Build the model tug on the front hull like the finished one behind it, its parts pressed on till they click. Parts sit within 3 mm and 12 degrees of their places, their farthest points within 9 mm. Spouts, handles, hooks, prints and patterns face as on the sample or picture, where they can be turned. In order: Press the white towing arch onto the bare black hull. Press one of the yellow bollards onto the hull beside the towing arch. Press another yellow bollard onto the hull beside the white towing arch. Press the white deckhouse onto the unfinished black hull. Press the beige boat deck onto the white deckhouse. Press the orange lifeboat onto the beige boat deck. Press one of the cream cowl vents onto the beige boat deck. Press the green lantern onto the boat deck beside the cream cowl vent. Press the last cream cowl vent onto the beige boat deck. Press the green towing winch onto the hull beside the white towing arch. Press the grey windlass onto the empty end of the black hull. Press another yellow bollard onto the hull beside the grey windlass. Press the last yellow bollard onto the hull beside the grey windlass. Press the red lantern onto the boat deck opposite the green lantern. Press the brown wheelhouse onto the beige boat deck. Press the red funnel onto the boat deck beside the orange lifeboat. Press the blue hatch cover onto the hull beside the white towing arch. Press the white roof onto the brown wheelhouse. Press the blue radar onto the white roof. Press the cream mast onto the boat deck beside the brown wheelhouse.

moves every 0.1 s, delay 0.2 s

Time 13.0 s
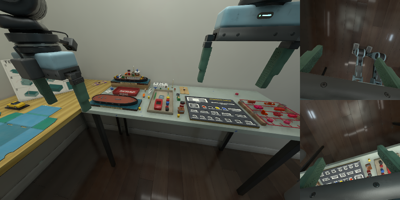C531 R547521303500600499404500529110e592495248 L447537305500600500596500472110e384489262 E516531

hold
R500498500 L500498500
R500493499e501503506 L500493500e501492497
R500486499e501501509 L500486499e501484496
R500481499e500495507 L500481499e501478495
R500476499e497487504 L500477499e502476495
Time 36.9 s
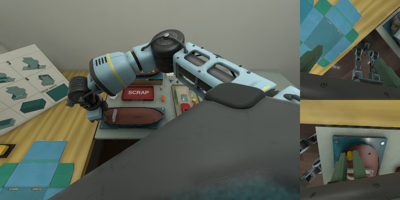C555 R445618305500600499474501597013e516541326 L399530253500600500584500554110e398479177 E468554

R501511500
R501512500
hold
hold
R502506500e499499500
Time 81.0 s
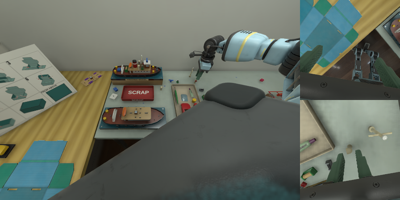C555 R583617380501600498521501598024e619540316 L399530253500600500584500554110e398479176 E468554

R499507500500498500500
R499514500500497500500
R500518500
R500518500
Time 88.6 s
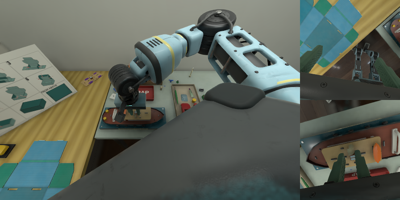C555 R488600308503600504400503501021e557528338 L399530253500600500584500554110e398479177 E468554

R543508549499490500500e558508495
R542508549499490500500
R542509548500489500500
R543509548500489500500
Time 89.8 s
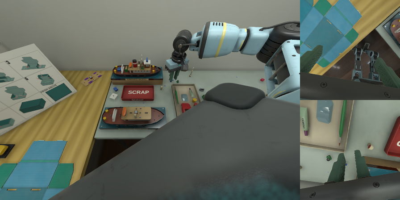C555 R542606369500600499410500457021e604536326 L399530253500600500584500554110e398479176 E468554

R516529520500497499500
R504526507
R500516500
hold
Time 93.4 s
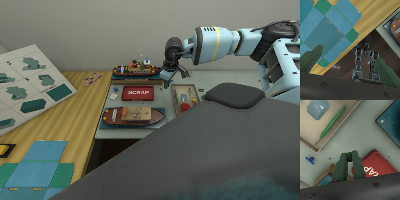C555 R520604340501600499454500411011e594534332 L399530253500600500584500554110e398479177 E468554

R461490451499480500500e457491512
R461490452499480500500e452489510
R461491452500480501500e448490507
R465501455499485501500
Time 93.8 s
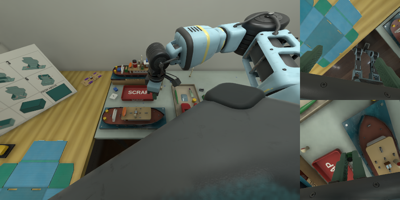C555 R505600322502600499479500402011e575530337 L399530253500600500584500554110e398479177 E468554

R470511463499490500500
R483520479
R494522493
R500515500
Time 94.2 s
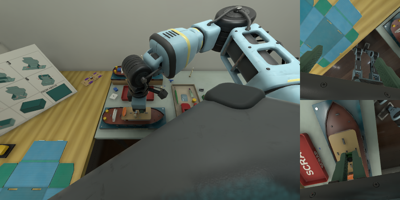C555 R491602304501600499500499400011e557532338 L399530253500600500584500554110e398479177 E468554

hold
hold
hold
R500506500
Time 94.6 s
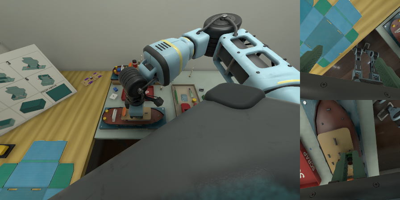C555 R490607304501600499499499400011e556534338 L399530253500600500584500554110e398479177 E468554

R500511501499501500500
R500511501
R500508501
R500507500
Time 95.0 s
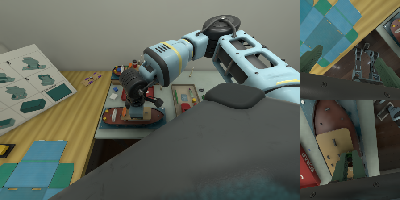C555 R490610304501600498498498400011e556536339 L399530253500600500584500554110e398479177 E468554

R500508500
R500508501
R500508501
R501509501
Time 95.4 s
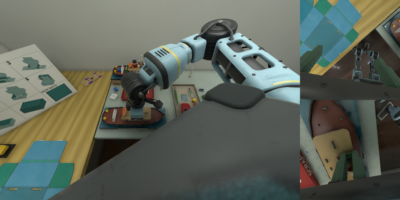C555 R490613304501600498498498400011e556538339 L399530253500600500584500554110e398479177 E468554

hold
hold
R501504501
R501500501e500496500
hold
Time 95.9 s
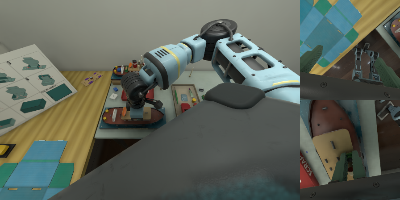C555 R490612304501600498499498400011e556538339 L399530253500600500584500554110e398479177 E468554

R500499501500500500507
hold
R500498500
R500491500
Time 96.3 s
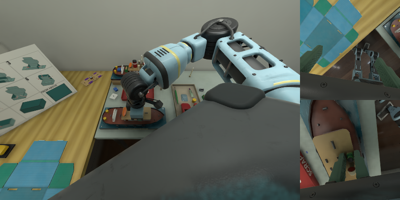C555 R490612304501600498498498400018e556537339 L399530253500600500584500554110e398479176 E468554

R501482502500501500500
R506475512500508500500
R512475523500516500507
R517486531500524500500
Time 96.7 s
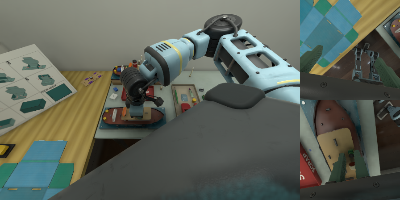C555 R491605306501600498494498400018e559533339 L399530253500600500584500554110e398479177 E468554

R518499534500530499500e528498498
R518505535500534499500e528500498
R518505536500535500500
R518505535500534500500
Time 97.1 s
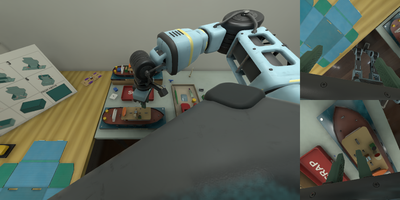C555 R500603322501600498447499415025e572531337 L399530253500600500584500554110e398478176 E468554

R517503535501533500500
R518505535501534499500
R518505535501534499500e516502496
R518505535500533500500e514501496
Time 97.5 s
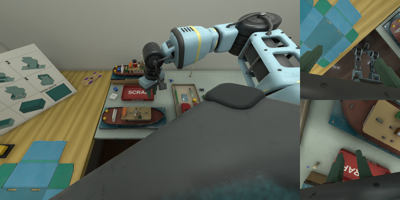C555 R507604335501600498415500447025e582533336 L399529253500600500584500554110e398479176 E468554

R518505535500534500500e513501496
R518505534501534500500e512502496
R518505535501533500500
R518511535500529499500
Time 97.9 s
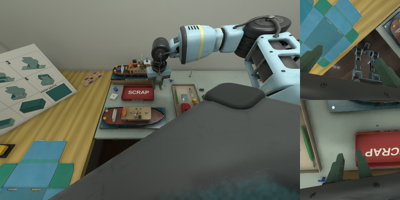C555 R515607353500600499400500502025e587535334 L399530253500600500584500554110e398479177 E468554

R517517533500524499500
R510521521501514500500
R504521507
R501514501
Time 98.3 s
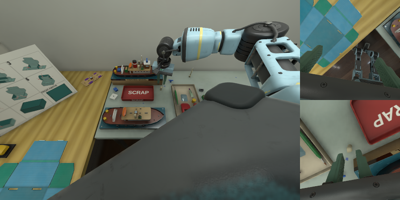C555 R521614364501600499405501531025e588538334 L399531253500600500584500554110e398479177 E468554

hold
R499500499500500500500
hold
R500500500
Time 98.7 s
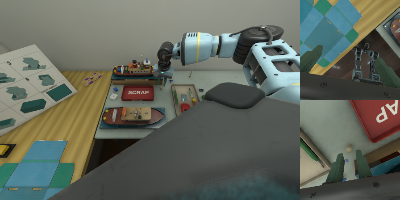C555 R521617364501600499405501531025e588540334 L399531254500600500584500554110e398479177 E468554

R500501500
R500507500500503500500
R500514499500506500500
R500518499500505500500
R500517499
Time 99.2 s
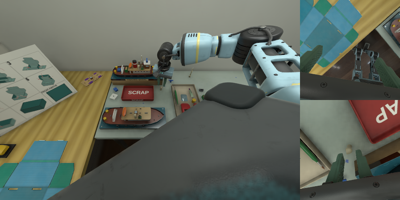C555 R521619364501600499406501534025e588541334 L399531254500600500584500554110e398479177 E468554

R500514499
R500510499
hold
hold
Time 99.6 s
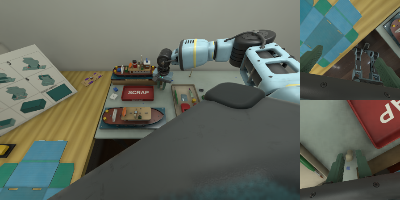C555 R521627363501600499407501537025e587544335 L399531254500600500584500554110e398479177 E468554

R500500501500500500495
Re499496501
R500500500500500500495
R500499499500500500495
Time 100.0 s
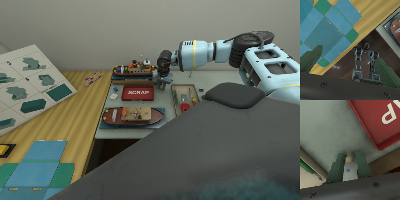C555 R521627363501600499407501537020e586543335 L399531253500600500584500554110e398479177 E468554

R500499500500500500495
R500500500500500500495
R500500500500500500496
hold
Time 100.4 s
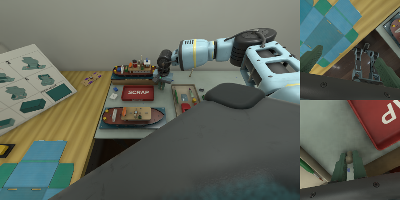C555 R521626363501600499407501537013e586542335 L399530253500600500584500554110e398479176 E468554

R500500500500500500497
R500500500500500500497
R500500500500500500505
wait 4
R500491500
R499480499
R493468491500498500500
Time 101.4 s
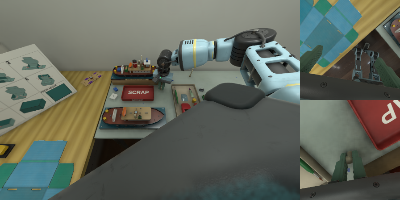C555 R522625363501600499407501537012e587542334 L399530253500600500584500554110e398479176 E468554

R485462481500496500500
R474467467500492500500
R465478455499489500500e481487505
R461484450499488500500
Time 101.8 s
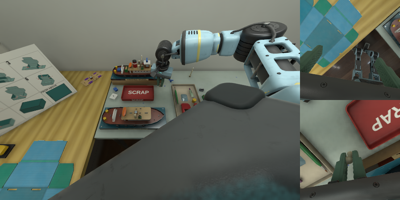C555 R515610355500600500405501531012e586536335 L399530253500600500584500554110e398479177 E468554

R461484451500488500500
R463485450500488500500
R463485451499488500500
R463489452499489500500e457492503
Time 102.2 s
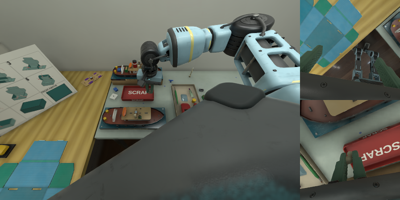C555 R498604334501600500401501513012e573533338 L399531253500600500584500554110e398479177 E468554

R467496457500492500500e456493500
R479508473500495500500
R491517489
R500516499
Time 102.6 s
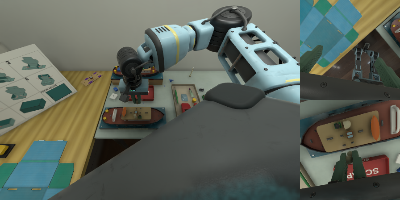C555 R485602316501600500400501500012e557531338 L399530253500600500584500554110e398479177 E468554

hold
hold
R500500500
R500501500
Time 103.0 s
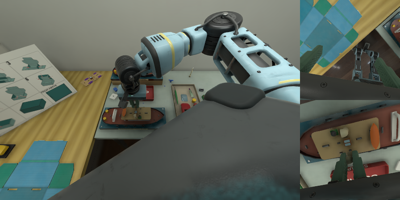C555 R484606316501600499400501500012e556533338 L399530253500600500584500554110e398479177 E468554

R500506501
R500510501
R500510500499500500500
R500508500
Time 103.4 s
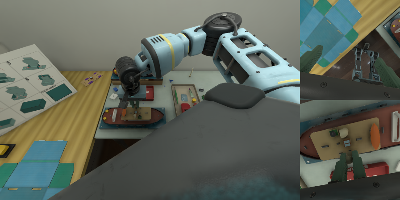C555 R484609316501600499400501500012e555534338 L399530253500600500584500554110e398479177 E468554

R500507500
R500507500
R500508500
R500510501
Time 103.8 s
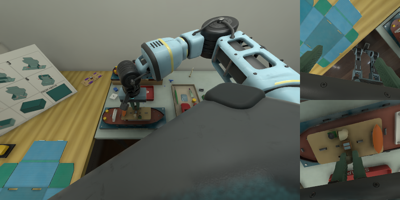C555 R484611316501600498400501500012e555536339 L399530253500600500584500554110e398479177 E468554

hold
hold
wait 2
R500505501
R500501501
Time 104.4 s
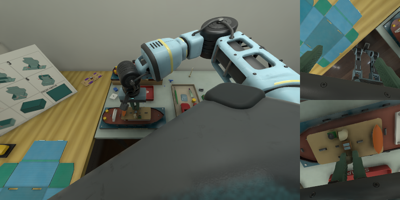C555 R484611316501600499400501500012e555536339 L399530253500600500584500554110e397479177 E468554

R500500501
R500499501500500500510
R500499501500500500509
hold
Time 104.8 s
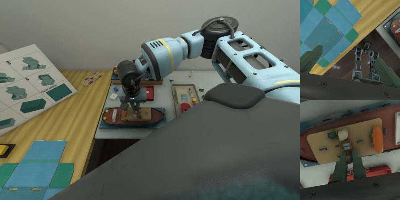C555 R484611316501600498400501500012e555536339 L399530253500600500584500554110e398479177 E468554

R500500500
R500498499
R500490499
R502479501500501500500
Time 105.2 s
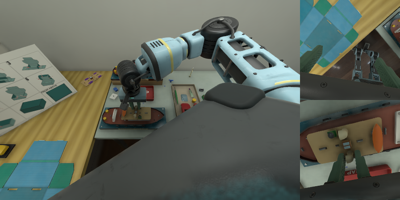C555 R484610316501600498400501500021e555536338 L399530253500600500584500554110e398479177 E468554

R511469509501503500500e515480499
R523466517500506499529
R536480526500513500500
R547497534500520500500
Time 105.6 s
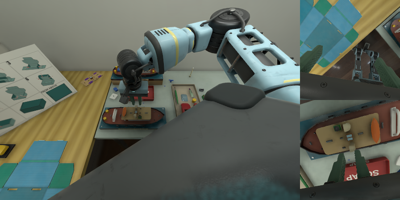C555 R489598320501600499400501505030e563529338 L399530253500600500584500554110e398479177 E468554

R553507536500525500500
R554508533500526500500e554507487
R556508531500526499500e553505483
R556506527500526499500e552508479
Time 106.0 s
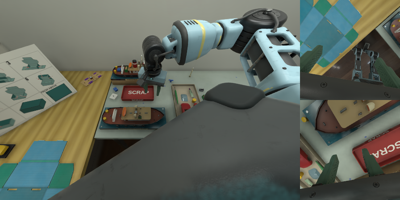C555 R514598335501600498410501543050e587530334 L399529253500600500584500554110e398479176 E468554

R559506525500526500500e552508474
R560508520500526500500
R561508516501526499500
R561507512501526499500
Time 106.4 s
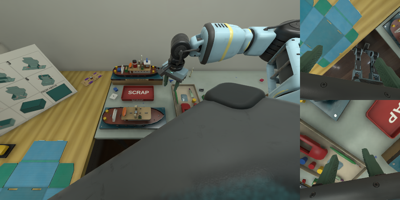C555 R540602346500600498434501575050e609535323 L399530253500600500584500554110e398479176 E468554

R562506507500526500500
R563507501500526500500
R563507495500525499500
R561508491500523499500e529513452
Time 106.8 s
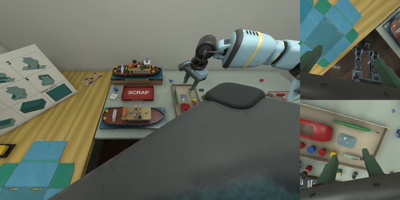C555 R564605348500600498463501593050e628540306 L399530253500600500584500554110e398479177 E468554

R553518490500518499500e522514458
R542527491500511500500e515509468
R523529495500505500500e507502484
R507526498e500500499
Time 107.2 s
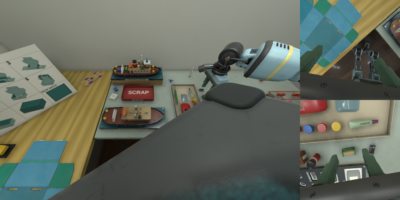C555 R587612344500600499490501599050e638545288 L399530253500600500584500554110e398479177 E468554

R500515501
hold
hold
hold
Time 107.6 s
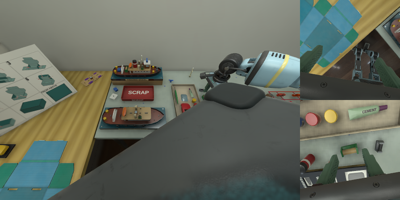C555 R589619343500600498491502600050e638545288 L399530253500600500584500554110e398479177 E468554

hold
R500510500
R500519499
R500519499
R501514499
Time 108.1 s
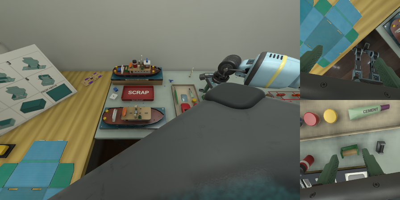C555 R589624343500600498491502600050e637545289 L399530253500600500584500554110e398479177 E468554

R500507500
hold
R500500500
R500500500500500500495
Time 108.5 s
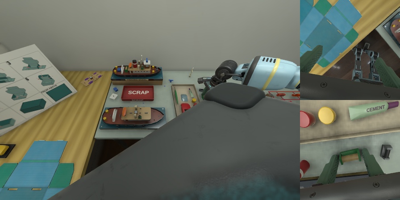C555 R589627343500600499491501600050e637545290 L399530253500600500584500554110e398479177 E468554

hold
hold
R500500500500500500495
hold
R500500500500500500495
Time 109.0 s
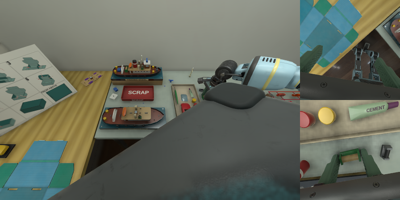C555 R589627343500600499491501600040e637545290 L399530253500600500584500554110e398479177 E468554

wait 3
R500500500500500500495
hold
hold
R500490500
R499478500
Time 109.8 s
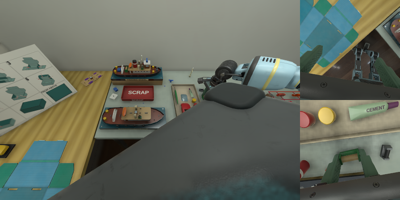C555 R589627343500600498491502600039e637544290 L399530253500600500584500554110e398479177 E468554

R491465501
R480459504e497502506
R461468508
R446481510500501499500
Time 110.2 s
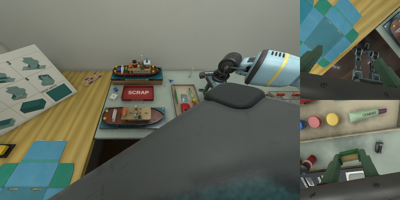C555 R583611344500600499491501600039e637545290 L399530253500600500584500554110e398479177 E468554

R438490508
R436493505500501500500
R437492500500502501500
R437492494
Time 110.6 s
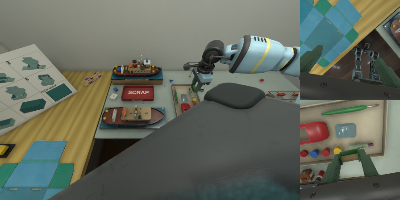C555 R560607347502600499492501600039e625540309 L399530253500600500584500554110e398479176 E468554

R438493489500501501500e457486536
R439492485500501501500
R440492481500502500500
R441493477
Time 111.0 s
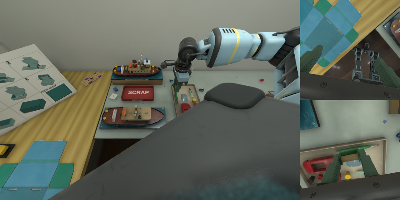C555 R529603342501600499495501600039e606534326 L399530253500600500584500554110e398479176 E468554

R442493474500501500500e445491522
R444492472500502501500e445489516
R443492471e443491513 Le500499500
R443493471500501501500e442494509
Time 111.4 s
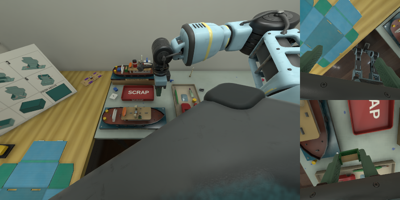C555 R507601332502600499497501600039e582531336 L399530253500600500584500554110e398479177 E468554

R444496470e440498505
R443491472500502501500e441494499
R444496472e439496494
R447502473500501500500
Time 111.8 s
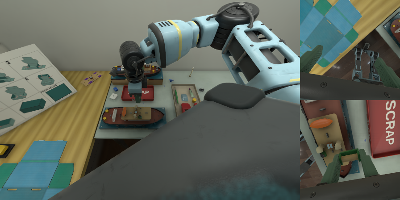C555 R482598320501600499499501600039e555528338 L399530253500600500584500554110e398479176 E468554

R458520479
R473537486
R488540494
R498529500
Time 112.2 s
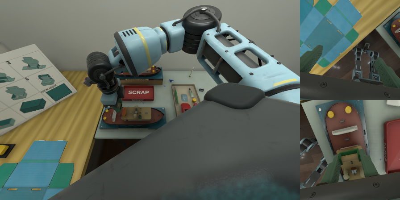C555 R464606310502600499500501600039e534532334 L399530253500600500584500554110e398479177 E468554

R501516501
hold
R500500500
hold
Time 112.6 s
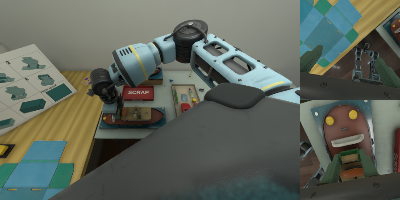C555 R463614310501600499500501600039e533537334 L399530253500600500584500554110e398479177 E468554

R500501500
R500506501
R499511501501500501500
R499510500
R500508500
